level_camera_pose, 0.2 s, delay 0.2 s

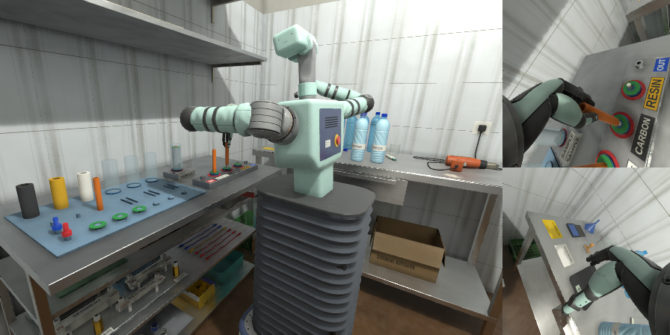R 316 79 1458, 0 100 1, 11 -1 99, 81, tips 13 -10 103, 18 89 104, 3 90 105. L -119 224 1254, -1 100 3, 48 3 -88, 11, tips 13 -28 104, 20 -50 105, 5 -52 105. Base. Camera 393, 1 26 97, 100 -3 0
R579520615500600501511499599081t500500500i500500500m500500500 L470556563499600503548503412011t500500500i500500500m500500500 B500500500

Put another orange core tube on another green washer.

L470557563499600502548503412000t500488496i499506498m500507497
